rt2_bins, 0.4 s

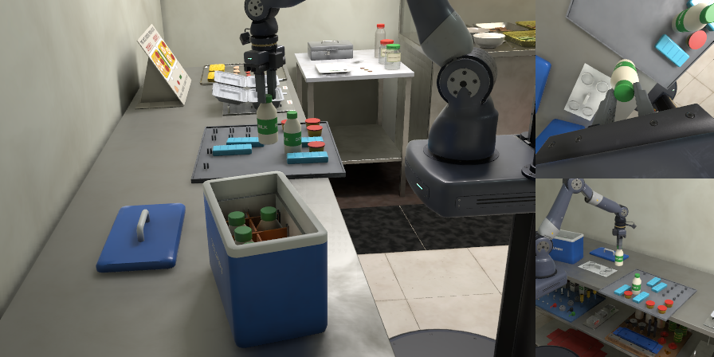R 486 -227 237, -1 -1 -100, -65 -76 1, 31. Base. Camera 541 1224 629, -3 -92 -39, -100 5 -4

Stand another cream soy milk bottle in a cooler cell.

0 130 200 149 128 127 157 192 128 128 128
